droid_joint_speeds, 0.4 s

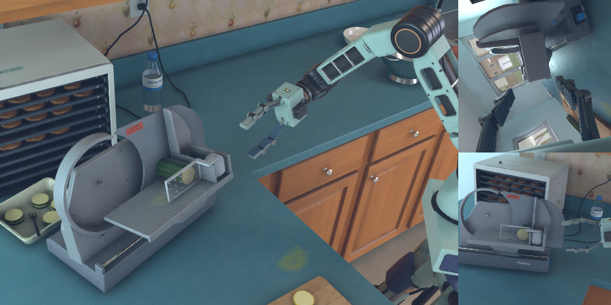R joints 11 34 -23 109 90 86 -43, 583 -9 225, 54 80 -27, -26 -15 -95, 88. Torso joints 406. Camera 511 1172 1069, 8 -79 -60, -98 -16 8

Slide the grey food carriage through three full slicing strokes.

[0.18, 0.56, 0.31, -0.24, 0.57, 0.18, -0.11, 0.36, 0.000]
